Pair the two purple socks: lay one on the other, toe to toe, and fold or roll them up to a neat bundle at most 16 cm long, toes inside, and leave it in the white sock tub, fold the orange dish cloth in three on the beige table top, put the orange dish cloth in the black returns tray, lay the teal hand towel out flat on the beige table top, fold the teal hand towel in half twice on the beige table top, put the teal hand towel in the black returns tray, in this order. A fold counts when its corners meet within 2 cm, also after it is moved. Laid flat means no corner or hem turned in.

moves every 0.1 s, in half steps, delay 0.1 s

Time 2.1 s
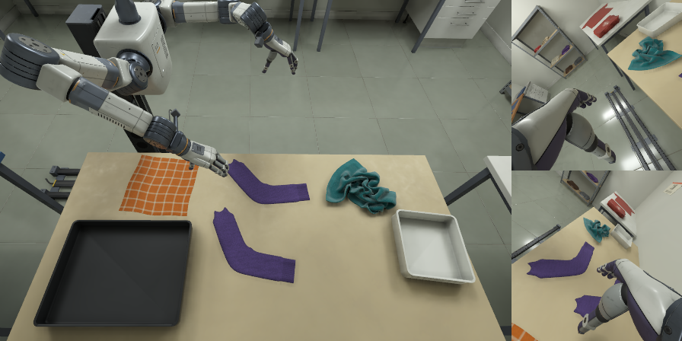C557 R462680378500600500600500500096t515488623i521606624m504606625r487607622l472604602e369588389 L525658480500600500400500500096t515512623i521394624m504394625r487393622l472396602e473638554

hold
B501500498
B503500493
B506500487
B509500480
B512500473
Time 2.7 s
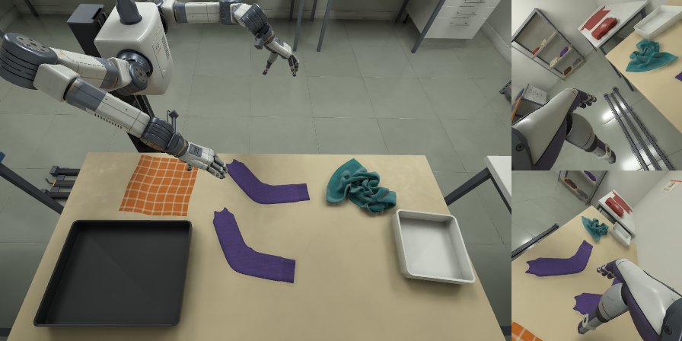C557 R460680376500600500600500498096t515488623i521606624m504606625r487607622l472604602e368588389 L526657476500600500400500502096t515512623i521394624m504394625r487393622l472396602e475638552

B515501466
B518501460
B522502454
B525503448
B528504443
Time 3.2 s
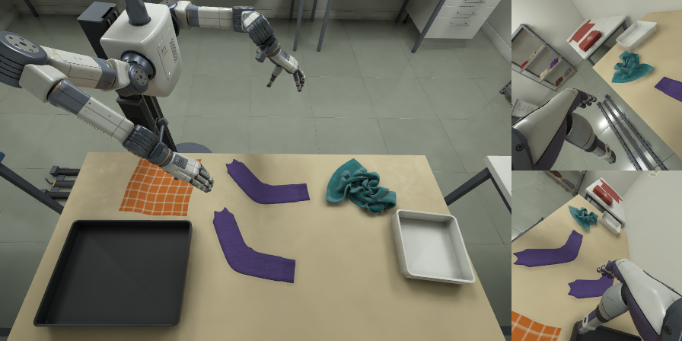C557 R449680364500600500599500483096t515488623i521606624m504606625r487607622l472604602e361588391 L530657454500600500401500517096t515512623i521394624m504394625r487393622l472396602e489638537

B531506438
B534508434
B537511430
B539514426
B540517424
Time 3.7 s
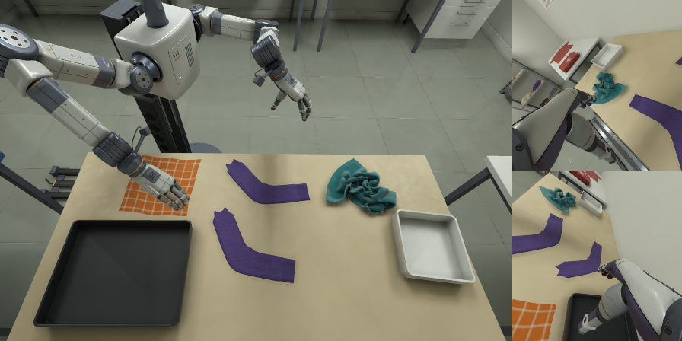C557 R431680352500600500591500459096t515488623i521606624m504606625r487607622l472604602e352589399 L531657419500600500409500541096t515512623i521394624m504394625r487393622l472396602e512638510

B541520421
B542524419
B541527418
B540530417
B539532416
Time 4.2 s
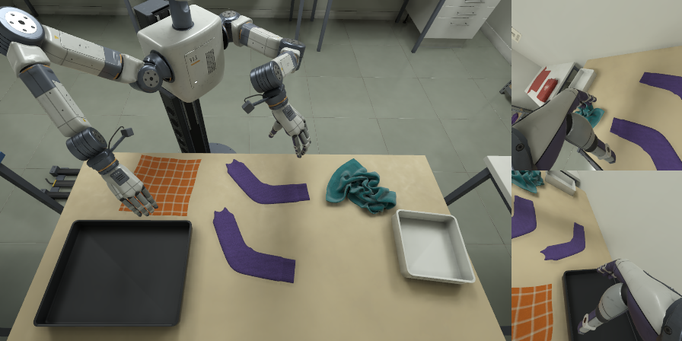C557 R407680351500600500572500431096t515488623i521606624m504606625r487607622l472604602e348589423 L524658380500600500428500569096t515512623i521394624m504394625r487393622l472396602e537638470

B537535416
B533537416
B530537419
B527538421
B523538423
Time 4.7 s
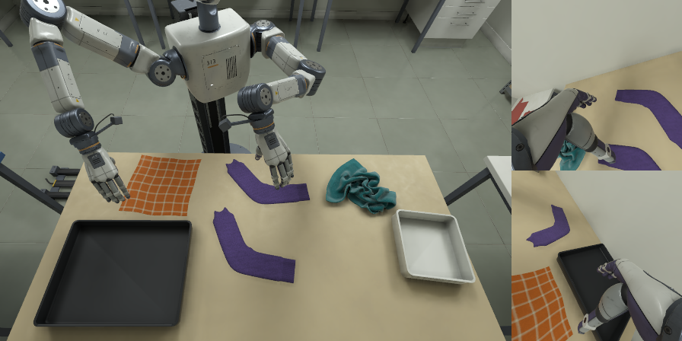C557 R389680364500600500550500413096t515488623i521606624m504606625r487607622l472604602e352589446 L509658359500600500450500587096t515512623i521394624m504394625r487393622l472396602e546638444

B519536426
B516535430
B513534433
B510531438
B508528442
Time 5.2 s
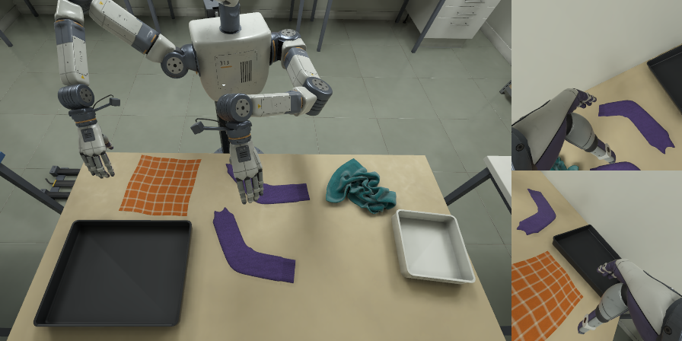C557 R375680387500600500525500403096t515488623i521606624m504606625r487607622l472604602e362589477 L489658350500600500475500597096t515512623i521394624m504394625r487393622l472396602e548638420

B506525447
B504522453
B502519459
B502516464
B501513471
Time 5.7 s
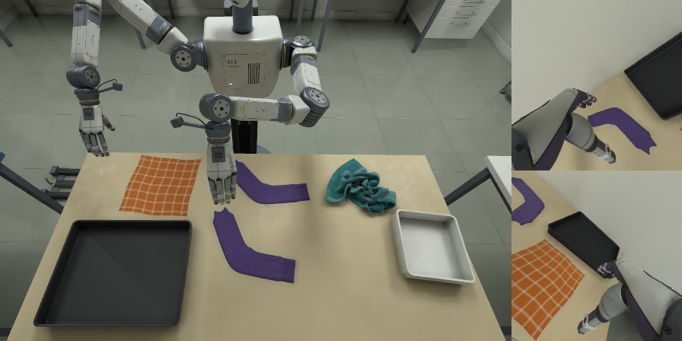C557 R367680408500600500506500400096t515488623i521606624m504606625r487607622l472604602e372589499 L473658350500600500494500600096t515512623i521394624m504394625r487393622l472396602e544638408

B500510478
B500507485
B500504491
hold
hold
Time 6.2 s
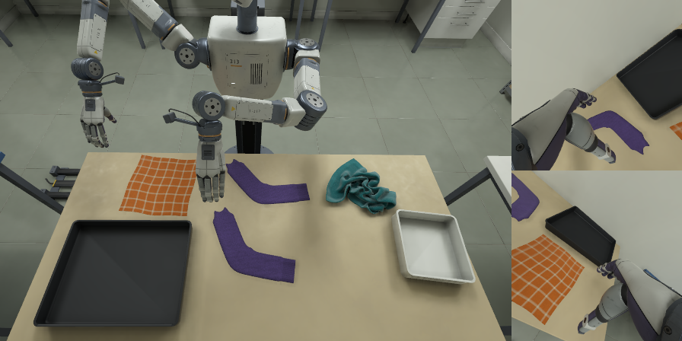C557 R366680416500600500500500400096t515488623i521606624m504606625r487607622l472604602e377588508 L467657352500600500500500600096t515512623i521394624m504394625r487393622l472396602e541638404

hold
hold
hold
L526526483500502500500t500498501i500501500m500501500r500503500l500502501
L549552466500504500500t500491503i500505502m500503501r500505500l500503502
L566570454500506500500t500499500i500504501m500501500
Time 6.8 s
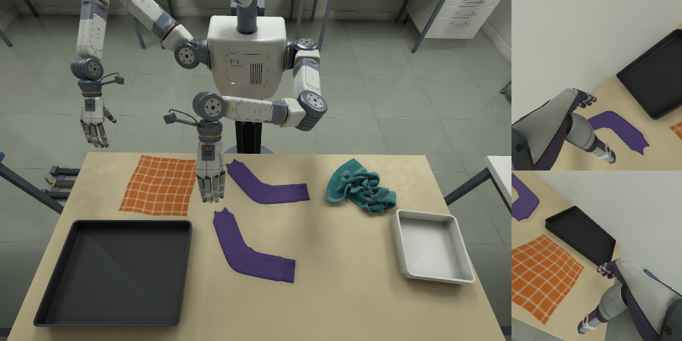C557 R365680416500600500500500400096t515488623i521606624m504606625r487607622l472604602e377588508 L469659351500600500501500600096t515512623i521395624m504394625r488394622l472396603e543639403

L566570454500506500500t500490502i500509502m500505500r500505500l500504502
L568572453500506500500t500498500i500503500m500503500l500502501
L566570454498506501500t500497500i500503500m500504500r500505500l500502501
L568572453498506501500i500501499m500504500e554540509
L568574453498506501500i500503500m500504500r500505500e550534510
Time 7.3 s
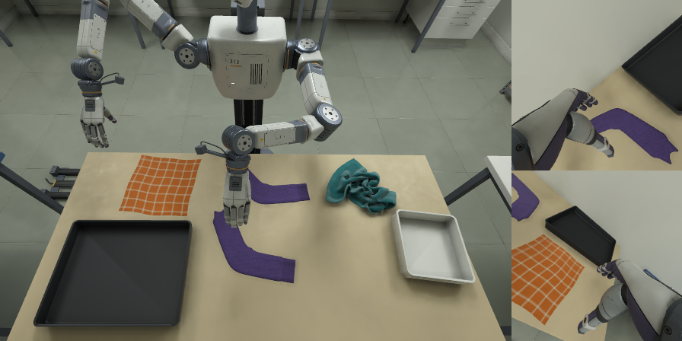C557 R366680416500600500500500400096t515488623i521606624m504606625r487607622l472604602e377588508 L486678338500600500506500600089t515504625i521403626m504399626r488402622l472401605e558651404

L568572453500506500500i500503500m500504500l500501501
L568572453500506500500t500495499i500504500m500504500r500505500l501506503
L568570453498506501500t500496500m500504500l501503501
L568572453498506501500t500496500i500503500m500505500r500505500l500504502
L568572453498506501500t500496500i500504500m500505500l500503501
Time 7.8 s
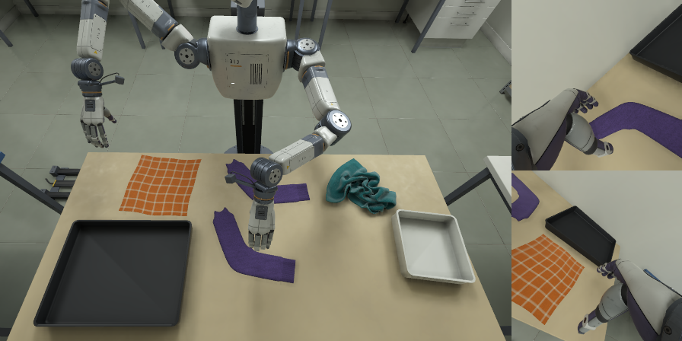C557 R365680416500600500500500400096t515488623i521606624m504606625r487607622l472604602e377588508 L506699324500600499512501599077t515499625i521409626m504406626r488409622l473406607e570662407

L566572454500506500500m500505500r500505500l500507502
L566570452500504500500t500496500i500504500m500505500
L566570452498504501500t500496500i500504500m500505500r500505500l500506501
L565568454498506501500t500496500i500504500m500505500
L558562461497506499500t500496500i500504500m500504500l500502500
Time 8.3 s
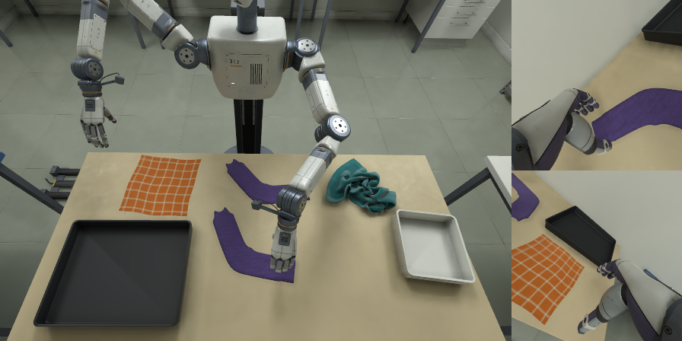C557 R365680416500600500500500400096t515488623i521606624m504606625r487607622l472604602e377588508 L524718312499600499517501598064t515494625i521415626m504414626r488416622l473414609e568669408

L534538477t500496500
Lt500496500
Lt500487499i500506499m500504499
Lt500497500i500502500m500501500
Lt500502500i500499500m500499500
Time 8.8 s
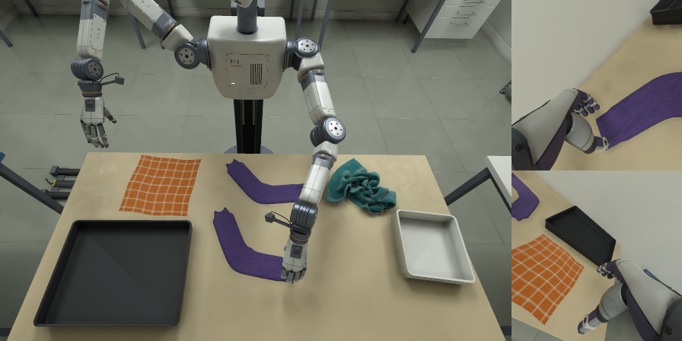C557 R366680416500600500500500400096t515488623i521606624m504606625r487607622l472604602e377588508 L530724308500600498520502598053t515486624i521419625m504418625r488417622l473415609e566670408

hold
Li500498500
hold
R502502499
R507504495497498497500
R512508492496496495500
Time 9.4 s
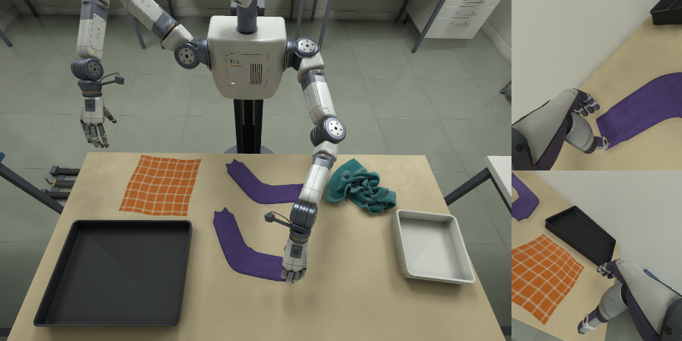C557 R366680416500600500500500400096t515488623i521606624m504606625r487607622l472604602e377588508 L530724308500600498519502598055t515488624i521418625m504417625r488417622l473415609e567670408

R515510488495494493500
R518514485495492491500
R525516481492492490500e475528496
R530518477490492489500e474530492
R537518472489490487500e470538493
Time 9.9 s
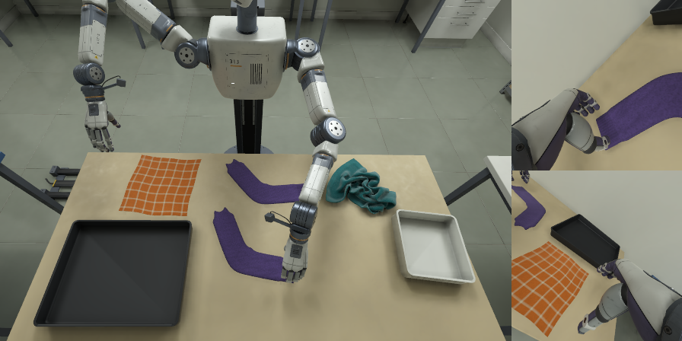C557 R370683412507600495505495400096t515488623i521606624m504606625r487607622l472604602e372594508 L530724308500600498519502598055t515488624i521418625m504417625r488417622l473415609e567670408

R543518470487488486500e466550493
R548518466486486484500e463556492
R555518464485484482500e461562486
R560516460483484481500e462566482
R570512457480484479500e463572479
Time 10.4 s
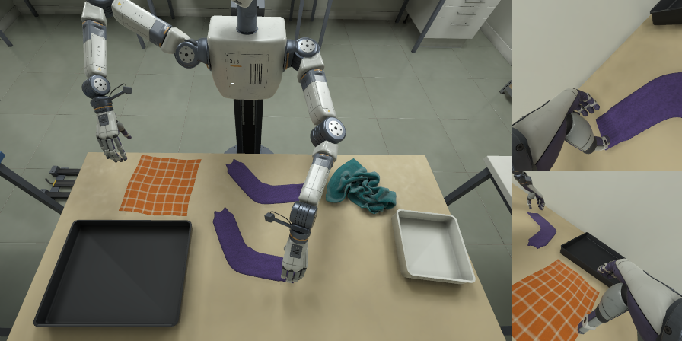C557 R383688403521597485515482403096t515488623i521606624m504606625r487607622l472604602e363607505 L530724308500600498519502598055t515488624i521418625m504417625r488417622l473415609e567670408

R575510455480482479500e465578472
R583506454478482480500e469582464
R589500452478482480500
R598494453478482478500
R604488453475480477500
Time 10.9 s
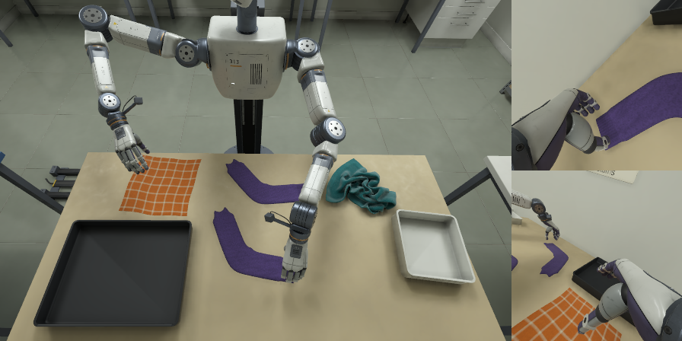C557 R407689390544586472526458413096t515488623i521606624m504606625r487607622l472604602e353632494 L530724308500600498519502598055t515488624i521418625m504417625r488417622l473415609e567670408

R609482455476480479500
R615474458476480479500
R623466464476480479500
R626458467476480479500
R625452465474482481500
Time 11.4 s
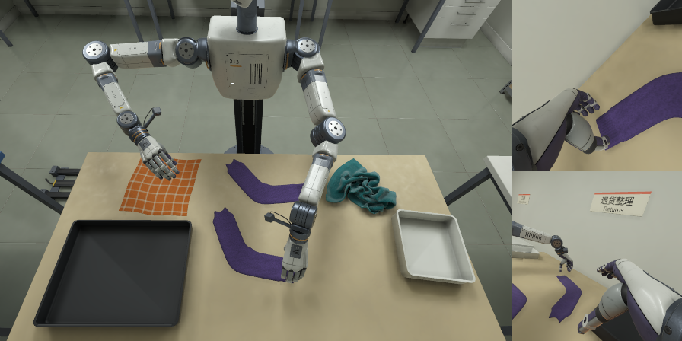C557 R434683379563570466530437428096t515488623i521606624m504606625r487607622l472604602e352651480 L530724308500600498519502598055t515488624i521418625m504417625r488417622l473415609e567670408

R615450454474490486500
R596452435474502492500
R569462412475514502500e551550404
R535480395484526514500e551536415
R509502387492532526500e551528423
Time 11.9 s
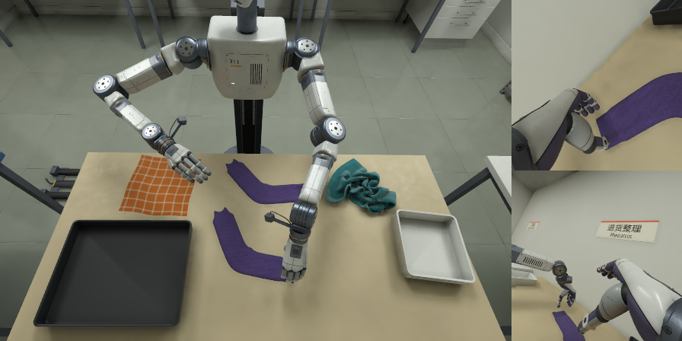C557 R462671364570555454527420446096t515488623i521606624m504606625r487607622l472604602e362668455 L530724308500600498519502598055t515488624i521418625m504417625r488417622l473415609e567670408

R491520389502534535500e547520433 L500500500
R476534400508530542500e545514442
R470544415516524545500e543508447
R471550434521516548500e542504451
R475552452525506548500e541500454
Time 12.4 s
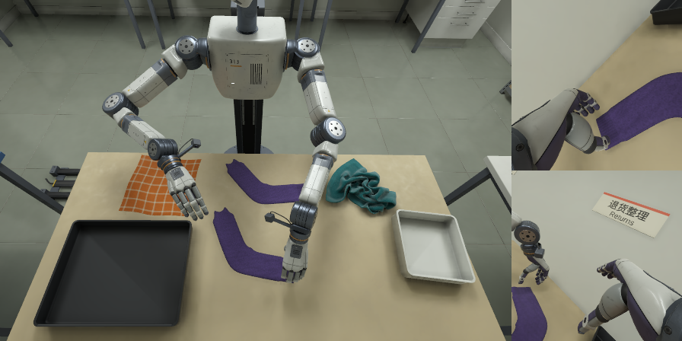C557 R458678335533576444538435435096t515488623i521606624m504606625r487607622l472604602e377673435 L530724307500600498519502598055t515488624i521418625m504417625r488417622l473415609e567670408

R483550470527496548500e542496456
R494546487530486544500e541492458
R503538501532476542500e543492460
R511530513530468538500e542488462
R516522522528460533500e541486465
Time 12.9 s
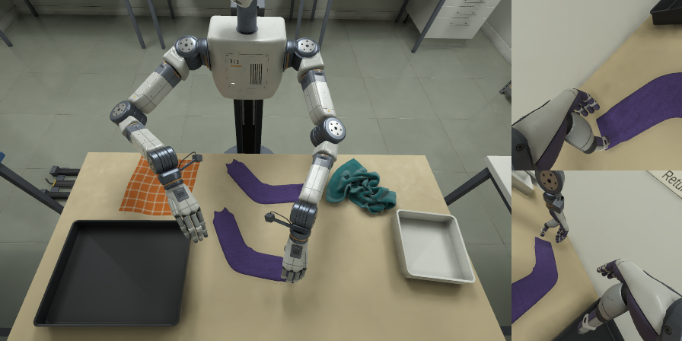C557 R455690331505594465562470428096t515488623i521606624m504606625r487607622l472604602e385671425 L530724307500600498519502598055t515488624i521418625m504417625r488417622l473415609e567670408

R521514529526454527500e539486467
R524508534524452521500e538486470
R526498538522448516500e540484469
R526492538521448512500
R526486539517446507500
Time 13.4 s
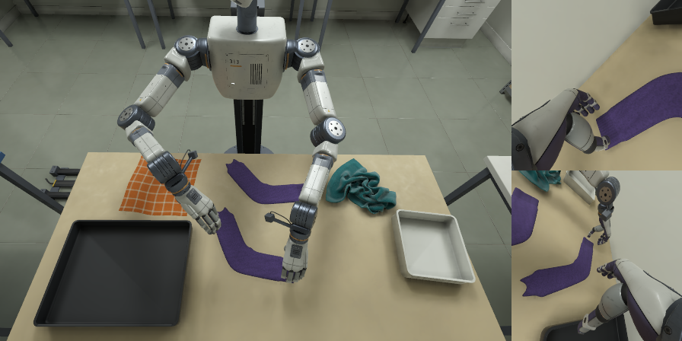C557 R460693339492599487590502457096t515488623i521606624m504606625r487607622l472604602e396668417 L530724307500600498519502598055t515488624i521418625m504417625r488417622l473415609e567670408

R526484538514448504500
R523482534513452500500
R521478531511454496500
R519478529509458495500
R516480526506460494500
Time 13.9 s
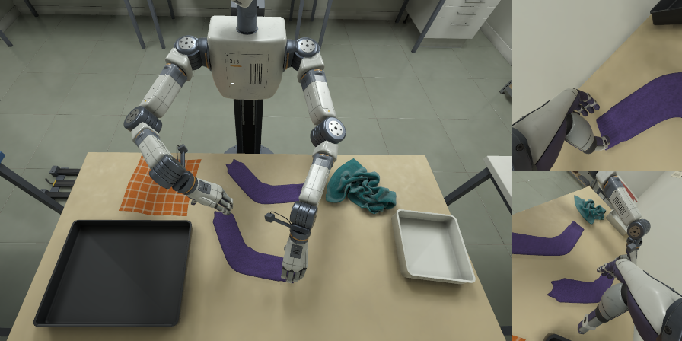C557 R466689349493600496600507503096t515488623i521606624m504606625r487607622l472604602e404664412 L530724308500600498519502598055t515488624i521418625m504417625r488417622l473415609e567670408

R512482523506466494500
R511482519504472494500
R510486516504476494500e513488494
R508488510502482495500
R505492507503488497500
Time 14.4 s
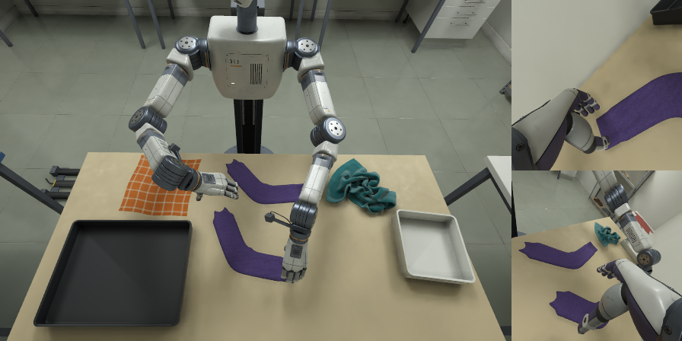C557 R470684355500600500594500533096t515488623i521606624m504606625r487607622l472604602e409662409 L530724307500600498519502598055t515488624i521418625m504417625r488417622l473415609e567670408

R504496505501494497500
hold
R498500501500500500500
hold
hold
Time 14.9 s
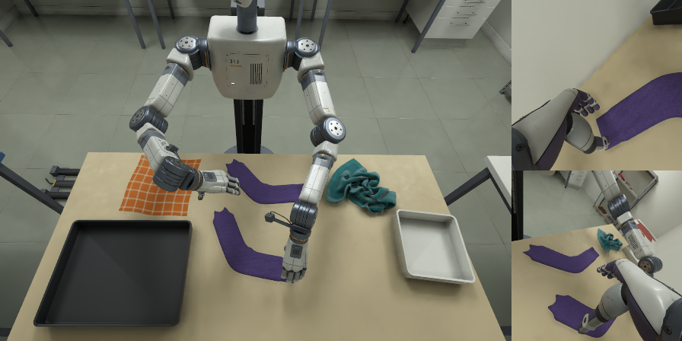C557 R471683357502600501592498538096t515488623i521606624m504606625r487607622l472604602e410661409 L530724308500600498519502598055t515488624i521418625m504417625r488417622l473415609e567670408

R500534500t500504501i500496501m500495500r500496500l500497502
R500572500t500507502i500497501m500498500r500494500l500496502
R500600500t500503501i500497501m500496500r500496500l500497502
R499606498t500512500i500488500m500489500r500491500l500493503
R502610499t500511500m500488500r500489500e500544513
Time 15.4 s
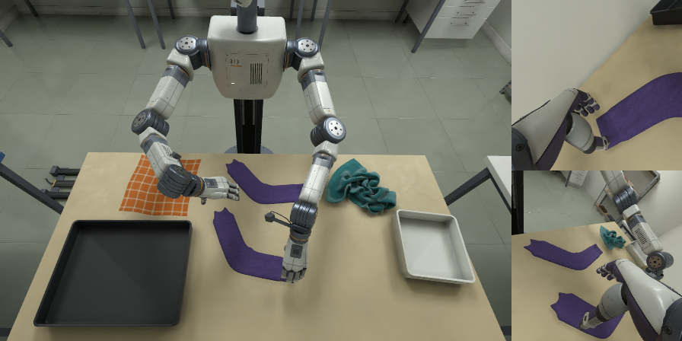C557 R471698357502600501592498538094t515493625i521602626m504602625r488601622l472601604e410670411 L530724307500600498519502598055t515488624i521418625m504417625r488417622l473415609e567670408

R502608499t500510499i500491499m500488500r500488500l501494503
R500600500t500503500i500501500m500499500r500494500l501494503
R500584500t500510500i500493500m500495500r500495500l500493502
R500550500t500504500i500495500m500495500l500498501
R500518500m500495500l500498500
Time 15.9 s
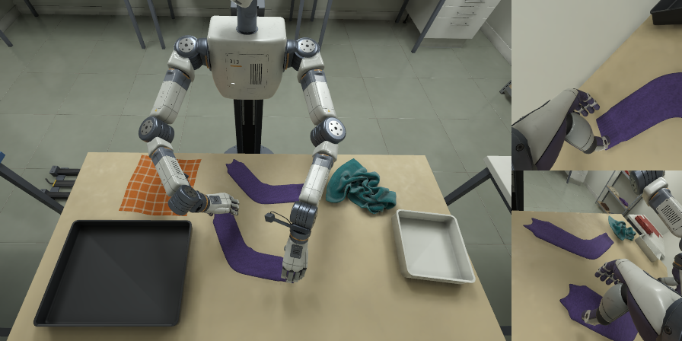C557 R471722356502600501592498538069t515506625i521590626m504590625r488588622l473589609e411678414 L530724307500600498519502598055t515488624i521418625m504417625r488417622l473415609e567670408

Rt500506500i500497500 L500500500
Rt500499500i500499500l499500500
R498502501l500501500 L500504500
R496522501i500501500 L499522498
R496542499 L499542496
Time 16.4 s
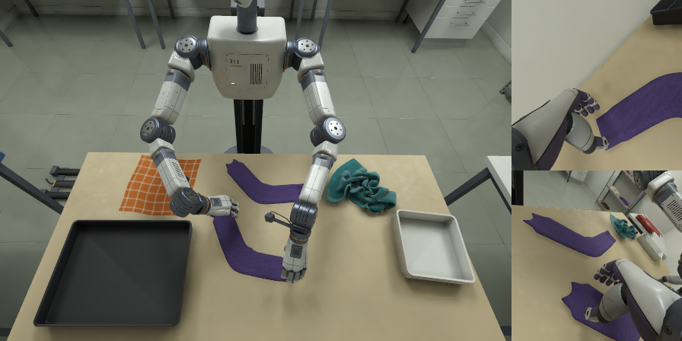C557 R471725357502600501592498538060t515509625i521584625m504586625r488586622l472589609e411680415 L530725307500600498519502598055t515488624i521418625m504417625r488417622l473415609e566671408

R496552499 L498552494
R496550499 L500552494
R498546501 L499546498
R498540501 L500538500498500501500
R500524500 L500524500
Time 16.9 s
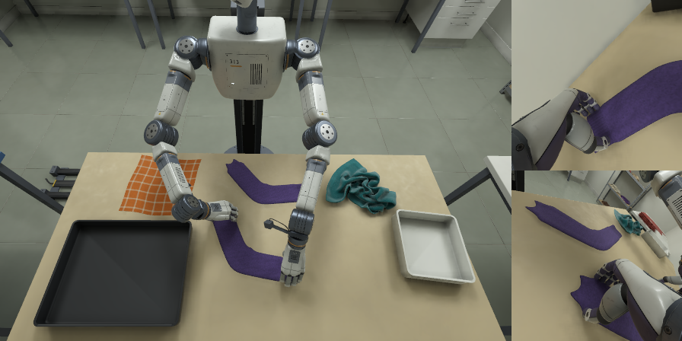C557 R470736357502600501592498538061t515509625i521585625m504586625r488586622l473588609e414684416 L530736306500600498519502598055t515488624i521418625m504417625r488417622l473415609e559674408

R498520501 L500522500
L501522497
Lt501502500
hold
Ri500501500 Lt502502501
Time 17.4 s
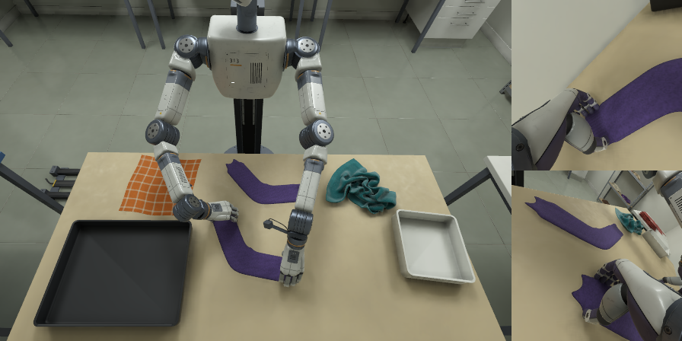C557 R470737357501600499592499538062t515508624i521585625m504585625r488586622l473588609e414684416 L529737307500600498520502598055t514488624i521418625m504417625r488417622l473415609e557674408

Ri501500500r500496500l500496500 Lt502500501r500505500l500504500
Rt501509500i500496500m500498500r500493500l500493500 Lt502492500i500504500m500502500r500506500l500506500
Rt501517499i500492500m500496500 Lt502485498i500508499m500504499
Rt501523498i499489500m500494500 Lt502479497i500510499m500506499
Rt502522497i500490499m500493499r500497500l500497500 Lt502481497i500509499m500506499r500503500l500503500
Ri500491499m500493500r500494500l500494500 L503518497t502490499m500505500r500505500l500505500
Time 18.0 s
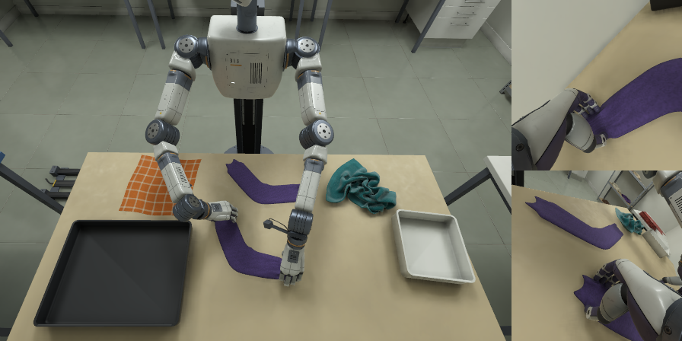C557 R470737357502600499592499538046t514519624i521579625m504581625r488579622l473581609e414684416 L530737307500600498519502598038t514477623i521425625m504421625r488423622l472421609e557674408

R495516498t501504499i500492499m500494500r500493500l500493500 L504516499t501499500m500504500r500505500l500505500
Rt500497501i500496500m500497500r500497500l500497500 Lt500504502i500501501m500502501r500502500l500502500
Rt499489503i500502501m500501501r500502500l500502500 L503514501t499510502i500498501m500500501r500498500l500498500
Rt499486502i500505501m500503501r500505500l500505500 Lt499514503i500495501m500498501r500496500l500496500
Rt499485502i500506501m500504501 Lt499514502
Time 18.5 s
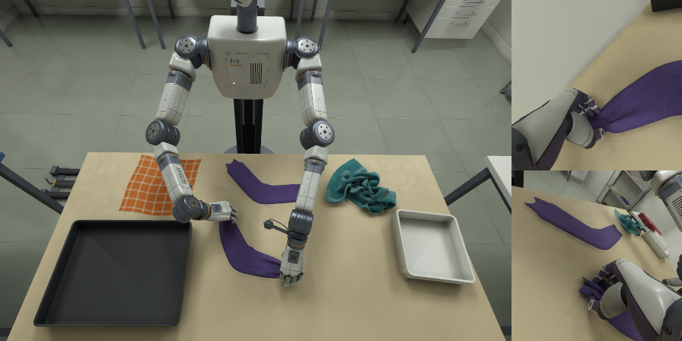C557 R470738357503600500592497538028t516530622i521572625m504574624r488574622l473576609e414685416 L529737306499600496519504598026t516469622i521429625m504426625r488427622l472425609e558675409

Rt499485502i500506501 Lt500514502i500495500
Rt499486501m500503501 Lt500513501i500497500
Rt499486501i501504500 Lt500513501i500499500
Rt499494501i500501500r500497500l500497500 Lt500506501r500504500l500503500
Rt500505500i500496499m500499500r500494500l500494500 Lt501494500i500504500m500502500r500505500l500505500
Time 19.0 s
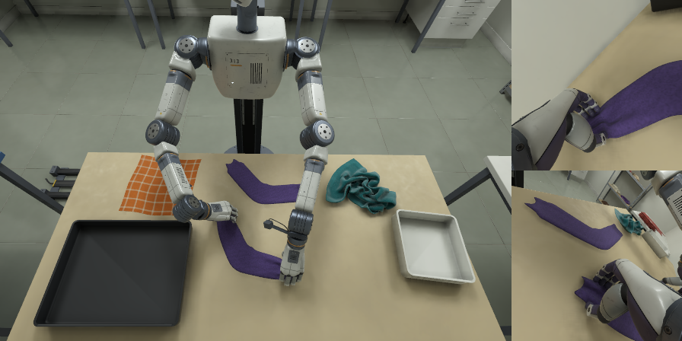C557 R470737357502600500592498538045t515518624i521578626m504577625r488578622l473580609e414684416 L529737306499600497519503598041t514480623i521423625m504425625r488424622l472422609e558674408

R495514498t501514499i500492499m500497500l500495500 Lt502485498i500508499m500504499
Rt501521496i500489498m500495499 Lt502479496i500510498m500505499
Rt502520496i500492499 Lt502482496i500508498m500505499r500502500l500502500
Rt501514497i500493499m500495500r500497500l500497500 L504512499t501489497i500507499m500505499r500504500l500503500
Ri500494500m500496501r500496500l500496500 Lt501495499i500505500m500505500r500505500l500504500
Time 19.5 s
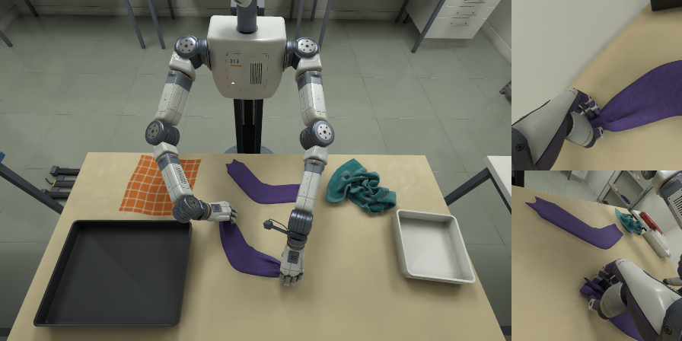C557 R470738357502600500592498538020t516535621i521568624m504573623r488572622l473574609e414684416 L529738306499600497519503598016t516462620i521433623m504430624r488429622l472427609e558675408

R497510499t500504500i500495500m500496501r500495500l500495500 L503510501t500497500i500504500l500504500
Rt500504499i500495499m500496500r500496500l500496500 Lt500497500i500504500m500503500r500503500l500504500
Rt500504499i500495499m500496500r500496500l500496500 Lt500496499m500503500r500503500l500504500
R497508499t500504499r500496500l500496500 L503508501t500496499i500504499m500504500r500504500l500504500
Rt500505499i500495500m500498501 Lt500495499i500504499
